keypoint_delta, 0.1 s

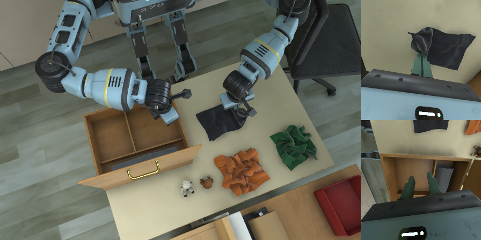R -35 1057 393, 10 99 4, 56 -2 -83, 32. L 223 1131 465, 16 99 5, -93 17 -33, 2. Base. Camera 2017, 1 94 34, 100 -1 0

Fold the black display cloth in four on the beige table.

R486496498488500496499500504 L478503490515497507506497504 B500500500
